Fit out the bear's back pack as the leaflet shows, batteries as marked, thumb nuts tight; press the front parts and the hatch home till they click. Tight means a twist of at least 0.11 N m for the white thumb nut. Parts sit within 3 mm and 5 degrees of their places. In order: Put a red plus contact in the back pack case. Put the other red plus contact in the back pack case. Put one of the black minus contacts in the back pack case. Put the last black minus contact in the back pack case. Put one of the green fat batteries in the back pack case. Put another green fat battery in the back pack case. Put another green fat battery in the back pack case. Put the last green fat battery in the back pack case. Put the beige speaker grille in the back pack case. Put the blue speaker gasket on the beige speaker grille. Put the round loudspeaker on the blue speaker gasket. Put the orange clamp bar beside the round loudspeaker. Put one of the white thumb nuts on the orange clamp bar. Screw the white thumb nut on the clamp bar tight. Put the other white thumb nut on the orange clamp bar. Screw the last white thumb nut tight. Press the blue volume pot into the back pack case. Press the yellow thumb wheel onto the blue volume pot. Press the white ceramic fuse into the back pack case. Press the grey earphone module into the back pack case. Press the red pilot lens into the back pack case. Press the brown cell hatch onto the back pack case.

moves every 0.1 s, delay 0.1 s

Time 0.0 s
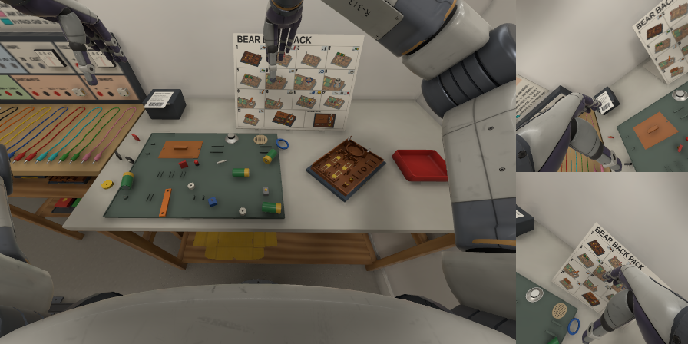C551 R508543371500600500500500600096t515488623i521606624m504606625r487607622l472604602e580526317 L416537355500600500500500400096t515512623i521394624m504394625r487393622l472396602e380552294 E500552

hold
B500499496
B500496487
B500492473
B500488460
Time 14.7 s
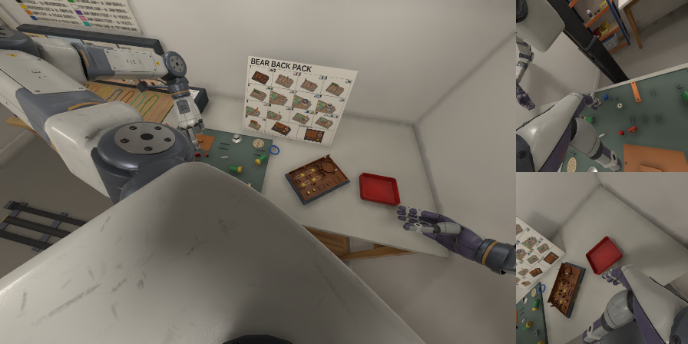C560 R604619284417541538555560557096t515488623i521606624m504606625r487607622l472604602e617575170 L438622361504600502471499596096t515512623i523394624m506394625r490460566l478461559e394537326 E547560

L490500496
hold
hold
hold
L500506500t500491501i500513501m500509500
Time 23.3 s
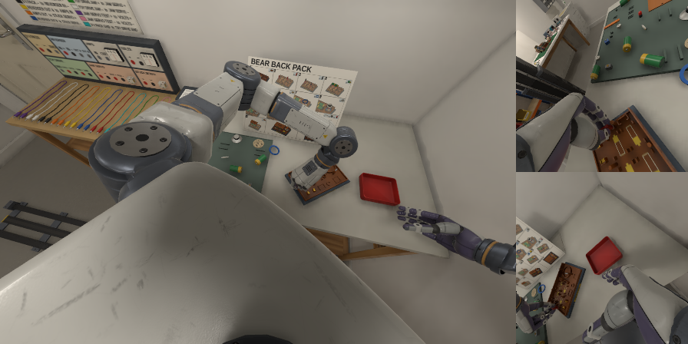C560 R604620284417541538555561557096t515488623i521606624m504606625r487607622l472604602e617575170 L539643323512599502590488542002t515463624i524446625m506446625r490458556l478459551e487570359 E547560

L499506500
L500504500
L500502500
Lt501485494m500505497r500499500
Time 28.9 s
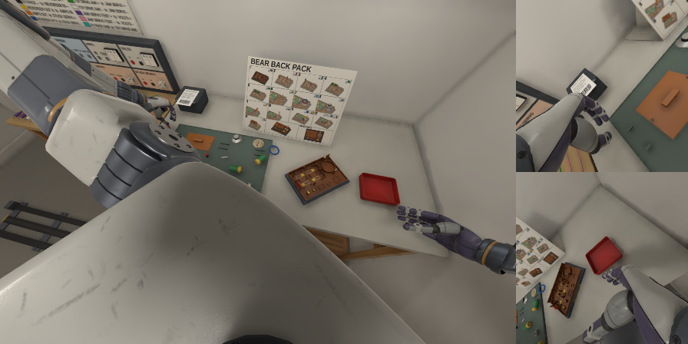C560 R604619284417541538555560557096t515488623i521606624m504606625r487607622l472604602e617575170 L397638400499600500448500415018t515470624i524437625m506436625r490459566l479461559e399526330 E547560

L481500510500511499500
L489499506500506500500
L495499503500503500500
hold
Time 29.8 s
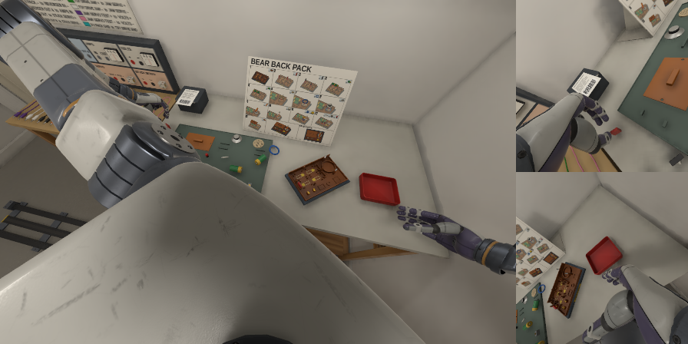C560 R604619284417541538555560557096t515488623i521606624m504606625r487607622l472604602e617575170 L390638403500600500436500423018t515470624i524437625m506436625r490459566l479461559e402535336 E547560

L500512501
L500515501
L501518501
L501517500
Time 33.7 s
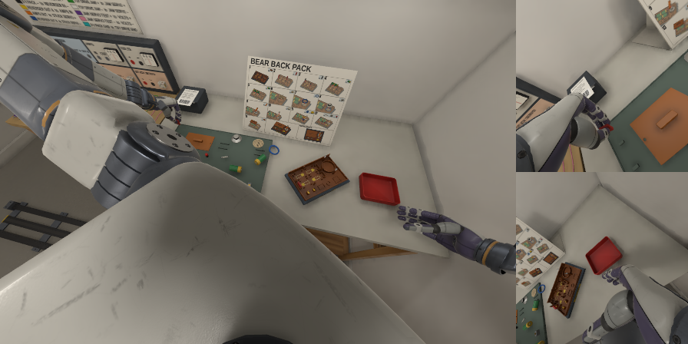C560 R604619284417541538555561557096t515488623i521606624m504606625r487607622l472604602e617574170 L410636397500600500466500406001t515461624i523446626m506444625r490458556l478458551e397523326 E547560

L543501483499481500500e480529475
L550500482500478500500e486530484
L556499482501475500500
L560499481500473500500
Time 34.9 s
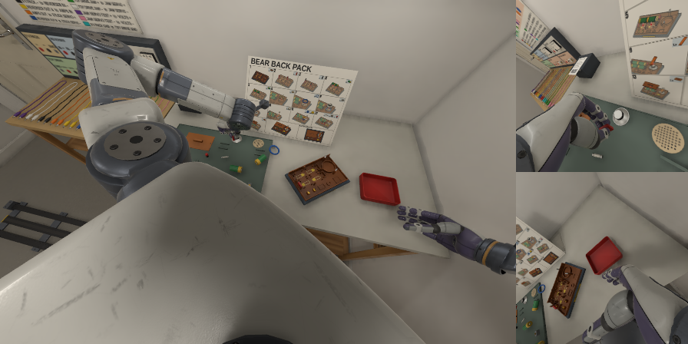C560 R604619284417541538555561557096t515488623i521606624m504606625r487607622l472604602e617574170 L478635373501600501566501425001t515461624i523446626m506444625r490458556l478458551e421551352 E547560

L564499478499471501500
L563501477498471501500e578513516
L564501476498471500500e580503509
L564500477499471499500e578492503
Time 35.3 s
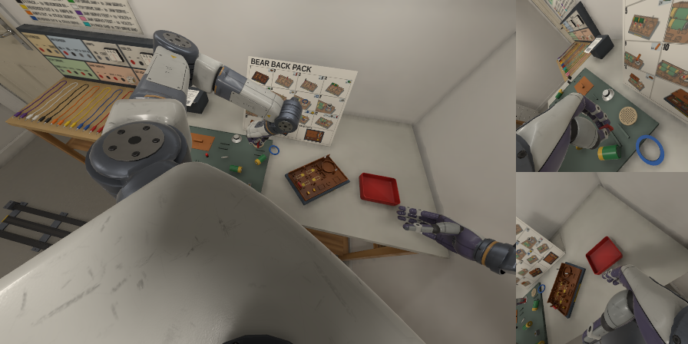C560 R604619284417541538555561557096t515488623i521606624m504606625r487607622l472604602e617575170 L504635364500600501591501458001t514461624i523446626m506444625r490457556l478458551e453556364 E547560

L563499478500471500500e577489496
L562499478500471500500e568497490
L563499478499472499500e560507485
L562500478499472499500e553511482
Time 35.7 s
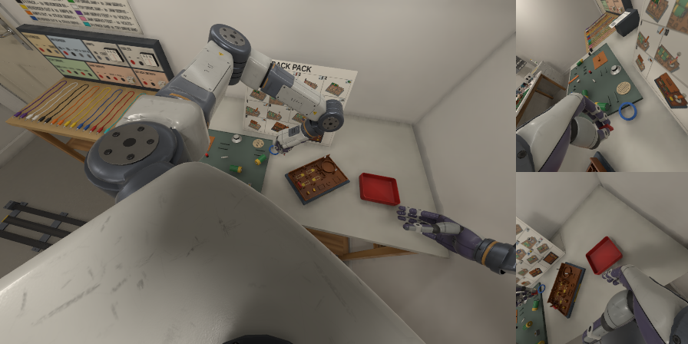C560 R604619284417541538555561557096t515488623i521606624m504606625r487607622l472604602e617575170 L530635355499600501600501497001t514461624i523446626m506444625r490457556l478458551e484554363 E547560

L557501479500474499500e547512480
L552503481500478499500
L539506486500484499500
L525510491500489499500
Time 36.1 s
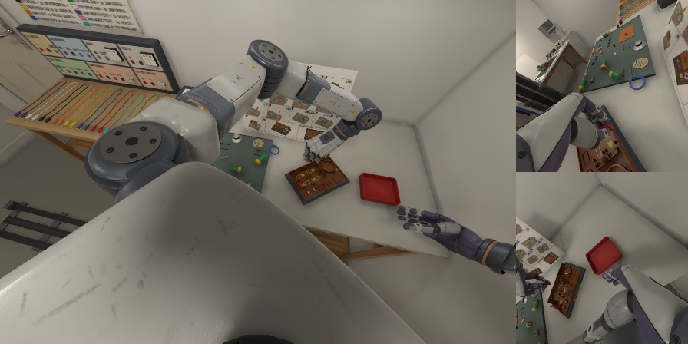C560 R604619284417541538555561557096t515488623i521606624m504606625r487607622l472604602e617574170 L554635346499600500594501534001t514461624i523446626m506444625r490457556l478458551e505559355 E547560

L512511496500494499500
L504510500500497499500
L500506501
hold
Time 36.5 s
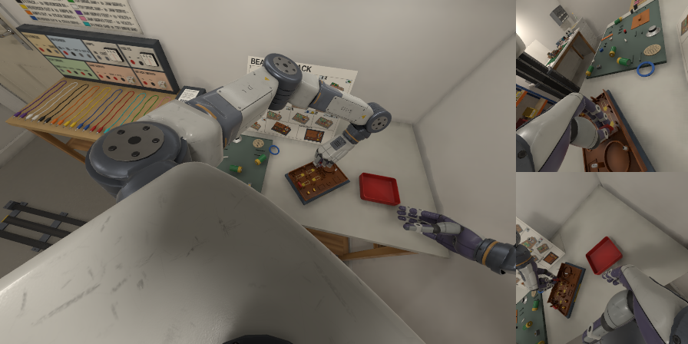C560 R604619284417541538555560557096t515488623i521606624m504606625r487607622l472604602e617574170 L561639344500600500590500544001t514461624i523446626m506444625r490457556l478458551e511562350 E547560

L500500500500500500500
hold
hold
hold
L500501501499498502500
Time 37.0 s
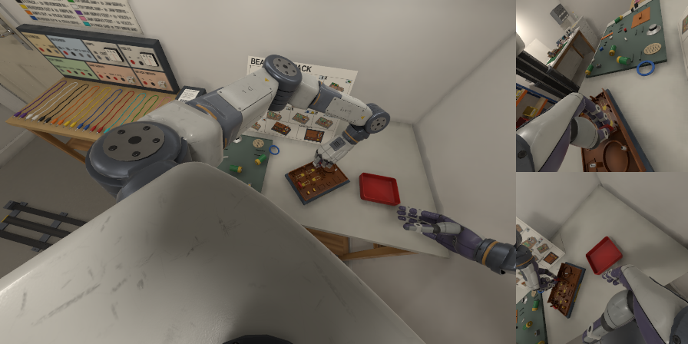C560 R604619284417541538555560557096t515488623i521606624m504606625r487607622l472604602e617574170 L561640344500600500590500544001t514461624i523446626m506444625r490457556l478458551e511563350 E547560

L501502501497494506500
L502504501497492508500
L502505501498495506500
L501506500
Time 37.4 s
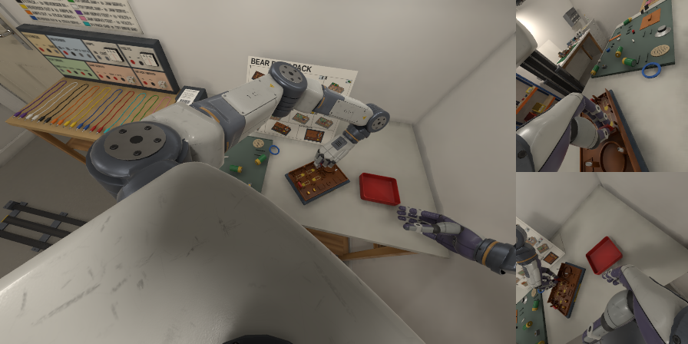C560 R604619284417541538555561557096t515488623i521606624m504606625r487607622l472604602e617574170 L561641344492600496585508551001t514461624i523446626m506444625r490457556l478458551e514565348 E547560

L500506500
L500506500
L500506500
L500506500
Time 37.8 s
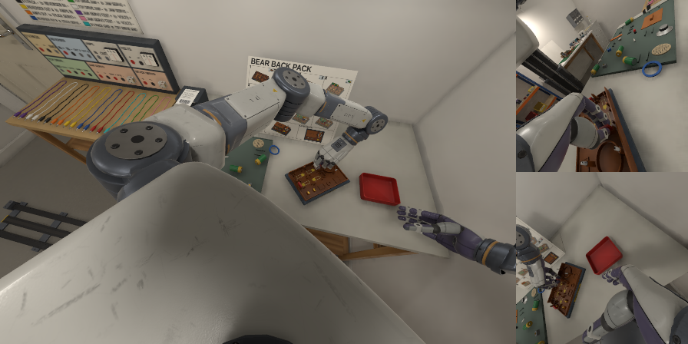C560 R604619284417541538555560557096t515488623i521606624m504606625r487607622l472604602e618574170 L561643344491600496585510551001t514461624i523446626m506444625r490457556l478458551e516567346 E547560

L500505500
hold
hold
hold
Lt501491497i499507497m500505498
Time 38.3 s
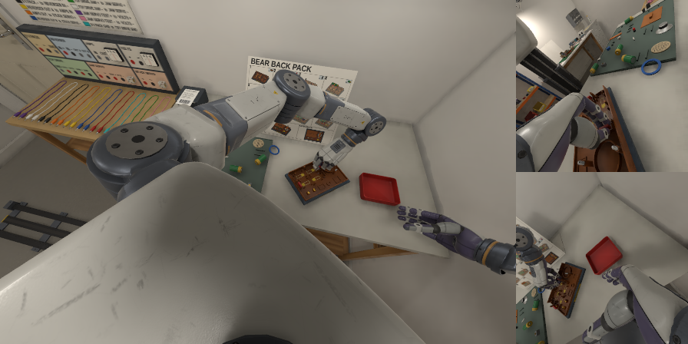C560 R604619284417541538555560557096t515488623i521606624m504606625r487607622l472604602e617574170 L561645344491600496585510551001t514461624i523446626m506444625r490457556l478458551e516568345 E547560

Lt500497499i500502499m500501499
Lt500501500i500498500m500499500
Lt500503500i500496500m500496500
Lt500504500i500496500m500496500
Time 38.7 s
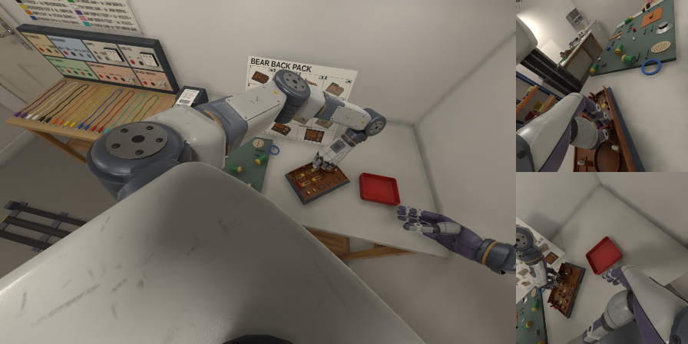C560 R604619284417541538555560557096t515488623i521606624m504606625r487607622l472604602e617574170 L561645344491600496585510551004t514463624i524445626m506443625r490457556l478458551e516568345 E547560

Li500497500
Lt500501500i499497501m500499500
Li499497500r500500501
Li500497500r500501502l500500503
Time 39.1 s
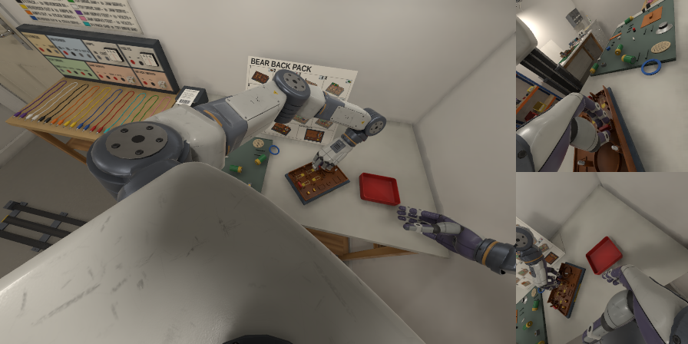C560 R604619284417541538555560557096t515488623i521606624m504606625r487607622l472604602e617574170 L561645344491600496585510551011t514466624i523441626m506440625r490457556l478458551e516568345 E547560

Lt501500500i501499499r500502506l501502505
L500499500t501501500r500501504l501503504
L500496500l500502504
L500492500r500502503l500501504
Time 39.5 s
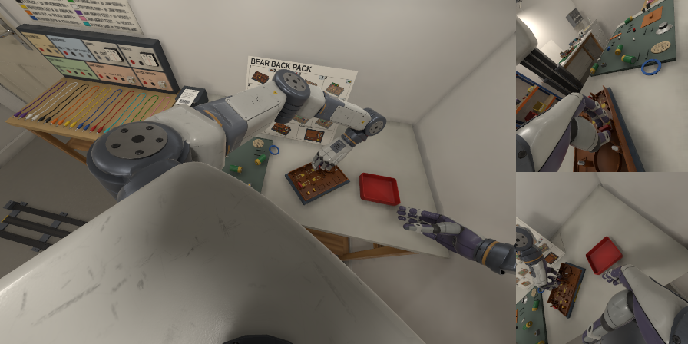C560 R604619284417541538555560557096t515488623i521606624m504606625r487607622l472604602e617574170 L561644344491600496585510551012t515467624i524440625m506440625r490459561l479461556e516568345 E547560

L500487500r500502503l500500503
L500483500r500501503
L500482500
L500485500r500499502
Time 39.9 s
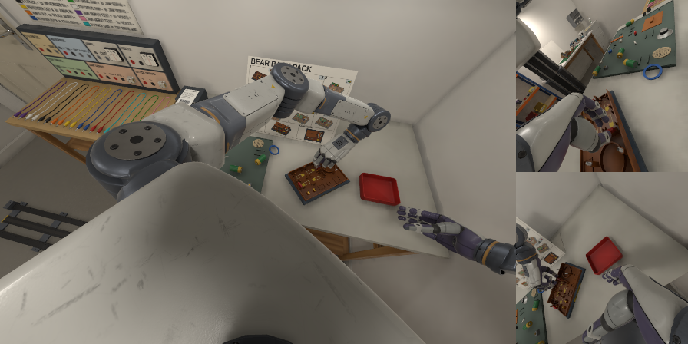C560 R604619284417541538555560557096t515488623i521606624m504606625r487607622l472604602e617574170 L561639344491600496585509551012t515467624i524440625m506440625r490461564l478461559e515565347 E547560

L500492500
hold
L500500500
hold
Lt500502500i500498500m500498500
L496500501500497500500t500503500i500497500m500497500
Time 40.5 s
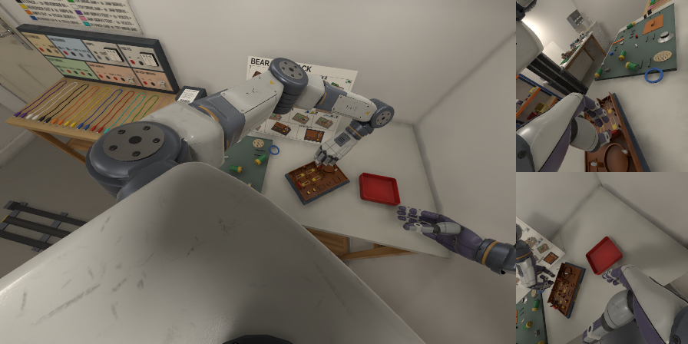C560 R604619284417541538555561557096t515488623i521606624m504606625r487607622l472604602e617574170 L561636344491600496585510551013t515467624i524439625m506440625r490460566l478461559e514563348 E547560

L489500502500493500500
L479500504500487499500
L468500506500481499500
L457501509500474499500
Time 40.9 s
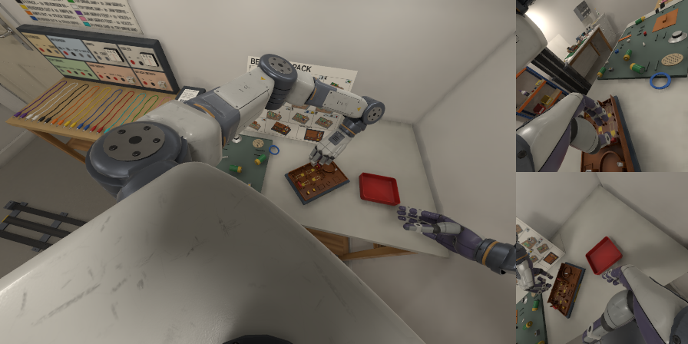C560 R604619284417541538555561557096t515488623i521606624m504606625r487607622l472604602e617574170 L555636345492600495578509562018t515470624i524437625m506437625r490460566l478461559e508563352 E547560

L447501511500469499500
L440501512500464499500
L437501511500462500500
L436500511500461500500
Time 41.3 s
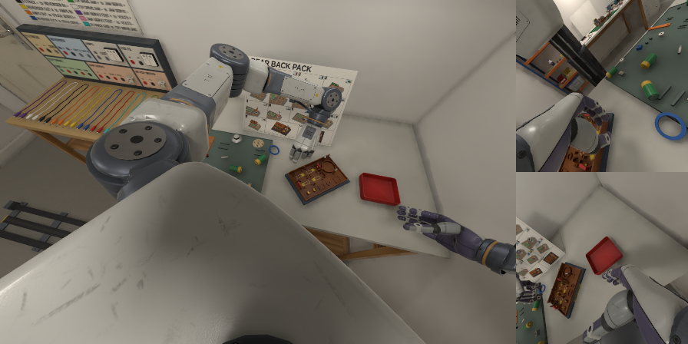C560 R604619284417541538555561557096t515488623i521606624m504606625r487607622l472604602e617574170 L533636349496600494543507590018t515470624i524437625m506437625r490460566l478461559e480562362 E547560

L436500511501462500500
L435501512501461500500
L435501512500461500500
L436501512500461500500
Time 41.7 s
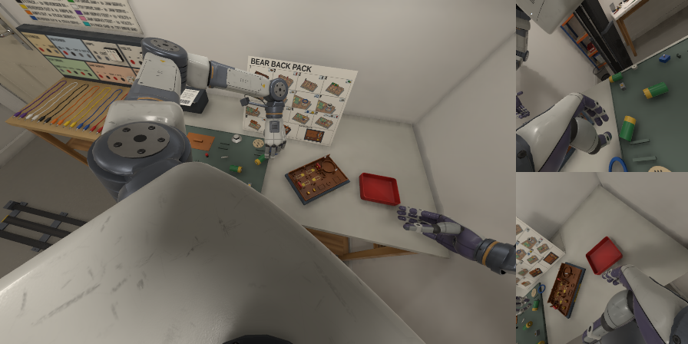C560 R604619284417541538555560557096t515488623i521606624m504606625r487607622l472604602e617574170 L507637354500600494489506599018t515470624i524437625m506437625r490460566l478461559e443558361 E547560

L437500511501462500500
L437500511501462500500
L437501511501462500500
L436501512501461501500e450476454
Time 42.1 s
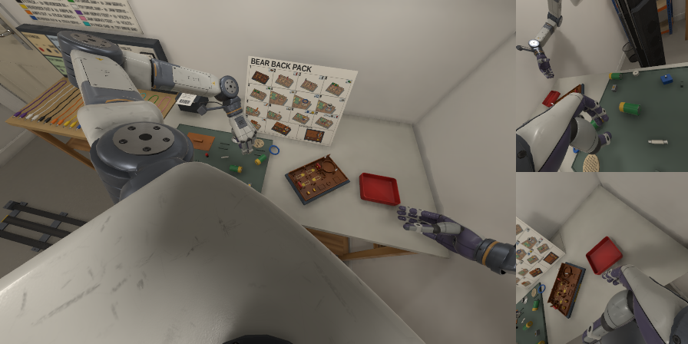C560 R604619284417541538555560557096t515488623i521606624m504606625r487607622l472604602e617574170 L481637359503600496438505579018t515470624i524437625m506437625r490460566l478461559e413550347 E547560

L436501512501461501500
L437501511501462500500
L437501511501462501500
L437501511500462501500e476486456
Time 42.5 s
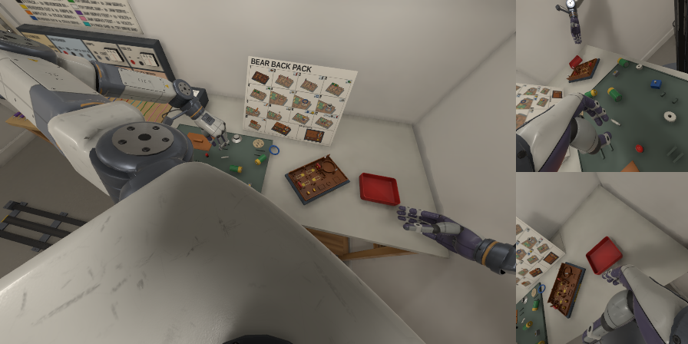C560 R604619284417541538555560557096t515488623i521606624m504606625r487607622l472604602e617575170 L455637363503600499406504534018t515470624i524437625m506437625r490460566l478461559e395540328 E547560

L437501511500462501500e480493459
L437501512500462501500e483494460
L436501512500461502500e487495465
L438501511500462501500
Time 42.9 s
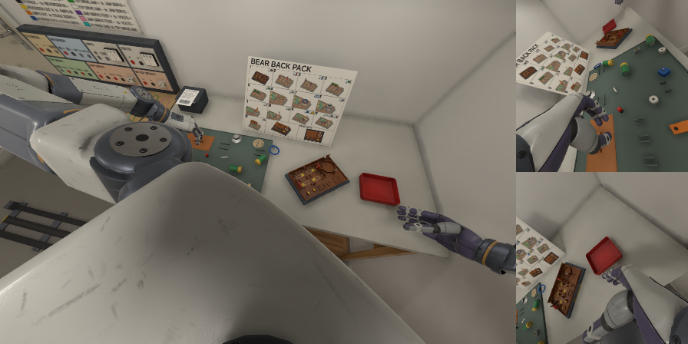C560 R604619284417541538556560557096t515488623i521606624m504606625r487607622l472604602e617574170 L429637368502600500402502480018t515470624i524437625m506437625r490460566l478461559e387536311 E547560

L439501511500462501500
L441501511500464501500
L447500510500468502500
L457500508500474502500
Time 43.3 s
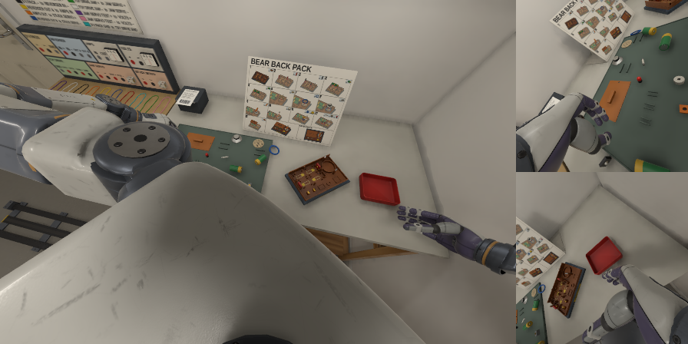C560 R604619284417541538555560557096t515488623i521606624m504606625r487607622l472604602e617575170 L404638373501600500426501433018t515470624i524437625m506437625r490460566l478461559e384535300 E547560

L469500506500481501500
L481500504500488500500
L488500503500492501500
L494501502500496501500
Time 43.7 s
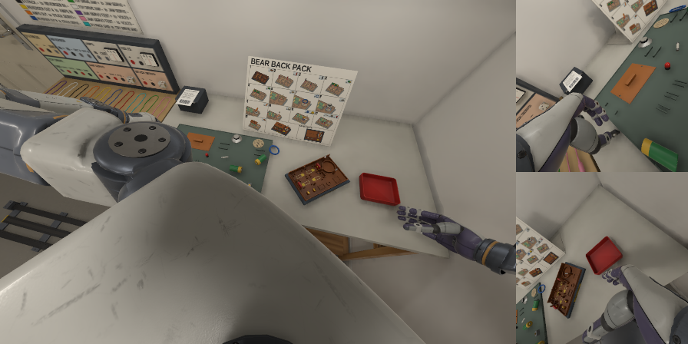C560 R604619284417541538555560557096t515488623i521606624m504606625r487607622l472604602e617574170 L392638375501600500445500417018t515470624i524437625m506437625r490460566l478461559e383534298 E547560

hold
L500500500
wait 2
L500501500
L500504500
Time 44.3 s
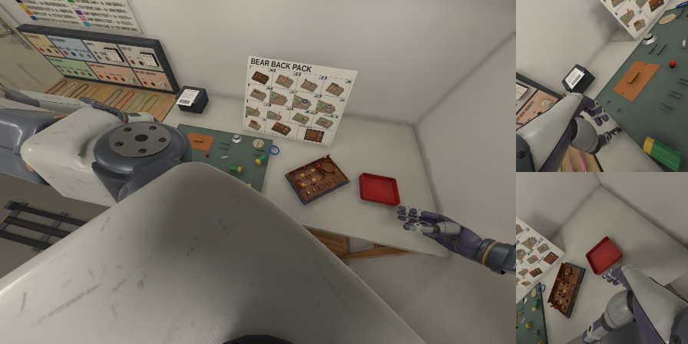C560 R604619284417541538555560557096t515488623i521606624m504606625r487607622l472604602e617575170 L391638375500600500446500416018t515470624i524437625m506437625r490460566l478461559e383534298 E547560

L500507501
L501511501
L501514501500499500500
L501517501
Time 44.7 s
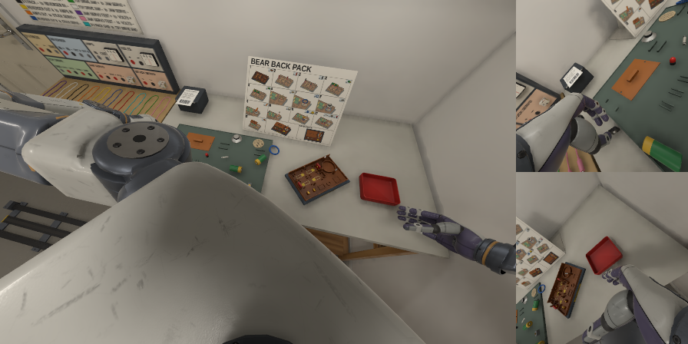C560 R604619284417541538555560557096t515488623i521606624m504606625r487607622l472604602e617574170 L391641375500600500446500416018t515470624i524437625m506437625r490460566l478461559e383536299 E547560

L501517501e499516501
L500514500
L500511500
L500507500
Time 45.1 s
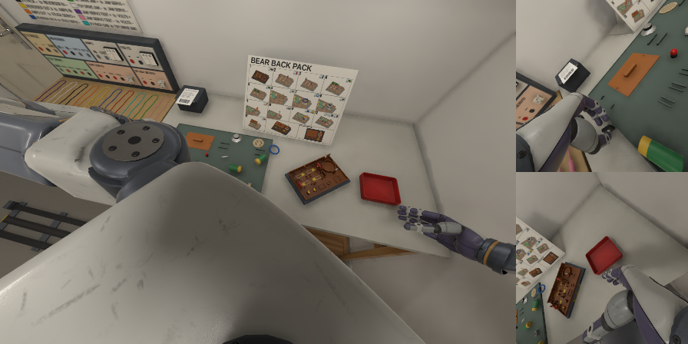C560 R604618284417541538555561557096t515488623i521606624m504606625r487607622l472604602e617574170 L391647375500600500447500415018t515470624i524437625m506437625r490460566l478461559e383541299 E547560

L500505500
hold
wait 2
Lt500496500i500504500m500505500
hold
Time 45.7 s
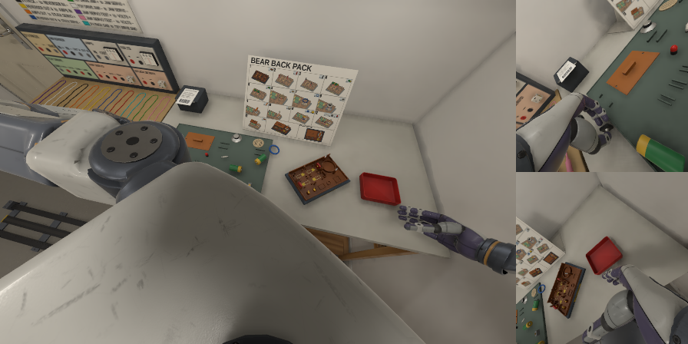C560 R604618284417541538555560557096t515488623i521606624m504606625r487607622l472604602e617574170 L391649375500600500447500415018t515470624i524437625m506437625r490460566l478461559e383543300 E547560

Lt500496500i500504500m500505500
Lt500496500i500504500m500505500
Li500504500m500505500
Lt500496500i500504500m500505500
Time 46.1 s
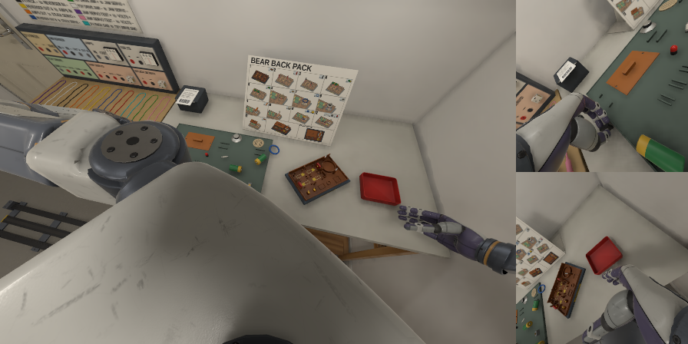C560 R604619284417541538555560557096t515488623i521606624m504606625r487607622l472604602e617574170 L391649375500600500447500415008t515465624i524442625m506443625r490460566l478461559e383543300 E547560

Lt500501500i500505500m500503500
Lt500499500i500501500m500501500
Lt501492498i499502499m500503498r500500499
Lt501485495i499503498m500505497r500500497l501500497
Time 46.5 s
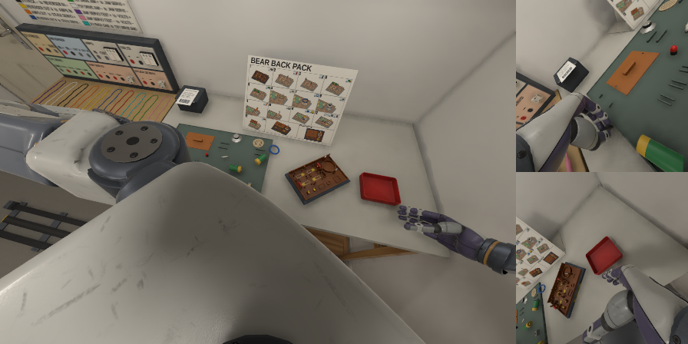C560 R604619284417541538555560557096t515488623i521606624m504606625r487607622l472604602e617574170 L391648376500600500447500415005t515466625i524445626m506447626r490460566l478461559e383543300 E547560

Lt502483494i498506497m500507496
Lt501485494r500500497
Lt501485495i498508497m499508496r500500497l501499498
Lr500500497l501499498
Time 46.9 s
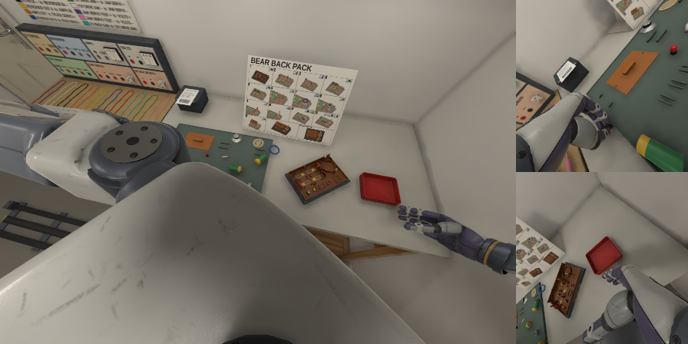C560 R604619284417541538555560557096t515488623i521606624m504606625r487607622l472604602e617574170 L391649375500600500447500415002t516462624i523445625m507447625r490460563l479461556e383543300 E547560

Lr500500497l500500498
Lr500500497l500500498
hold
L500499500r499499498l500499498
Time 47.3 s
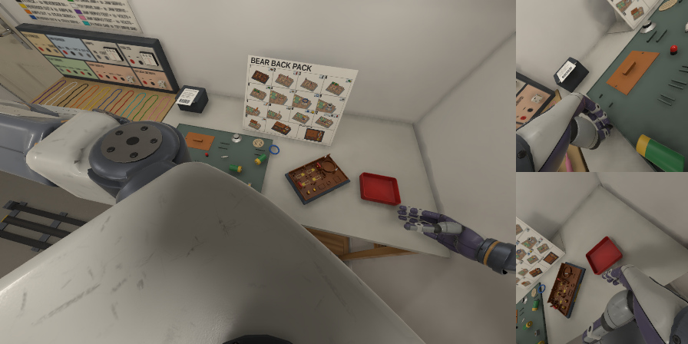C560 R604619284417541538555560557096t515488623i521606624m504606625r487607622l472604602e617574170 L391649375500600500447500415002t515462624i523445625m506447625r491460559l479460553e383543300 E547560

L500493500
L501485500500502500500
L506476498500507500500r500499499l500499499
L515471495500513500500
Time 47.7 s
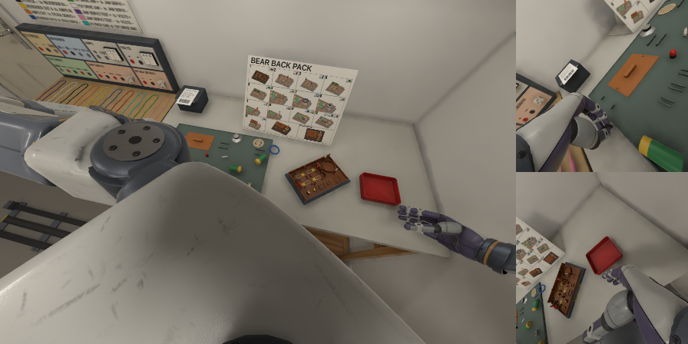C560 R604618284417541538555560557096t515488623i521606624m504606625r487607622l472604602e618574170 L392645375499600500445500416002t515462624i523445625m506447625r490459557l479459552e383540299 E547560

L530476490500523499500
L545485486500533499500r500498499
L554493484500539500500e502498509
L557498483500542500500
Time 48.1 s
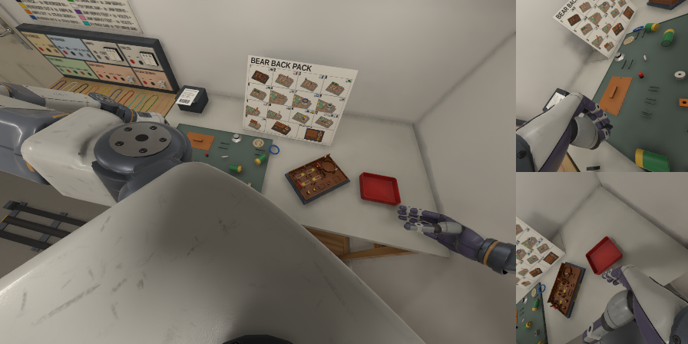C560 R604619284417541538555560557096t515488623i521606624m504606625r487607622l472604602e617574170 L406636371500600500419500441002t515462624i523445625m506447625r490457556l478458551e383533299 E547560

L557500483499542499500
L556500482499542499500
L557499482500542500500e511504532
L557499482500541500500e513504533
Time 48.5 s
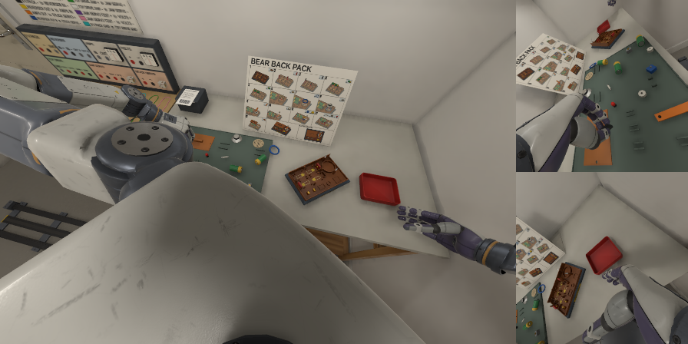C560 R604619284417541538555560557096t515488623i521606624m504606625r487607622l472604602e617574170 L429636364500600500400500498002t515462624i523445625m506447625r490457556l478458551e386534308 E547560

L557499483499541500500e516508537
L557500482499541500500e519512539
L558499483500542500500
L556499483500542500500
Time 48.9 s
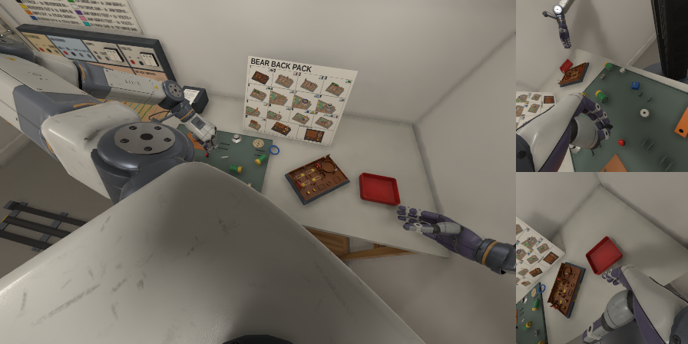C560 R604619284417541538555561557096t515488623i521606624m504606625r487607622l472604602e617574170 L453636356500600500416500554002t515462624i523445625m506447625r490457556l478458551e392537322 E547560

L557499482499542500500t500485495i499507498
L557499482499541500500
L557499482499541500500
L557499483500541500500
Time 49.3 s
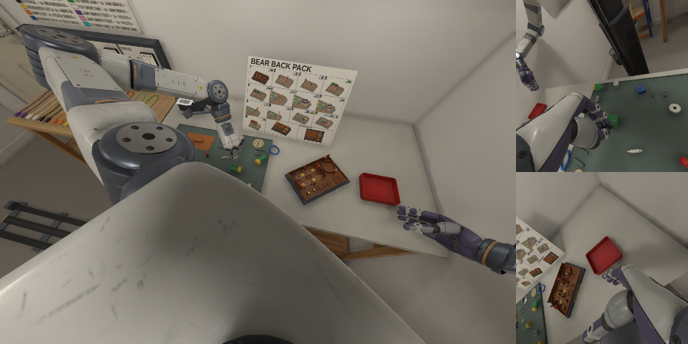C560 R604619284417541538555560557096t515488623i521606624m504606625r487607622l472604602e617574170 L476636349500600500461500592002t515462624i523445625m506447625r490457556l478458551e405545340 E547560

L557499482500542500500
L557499482500541500500e570523536
L557499483500541500500
L557499483500541500500
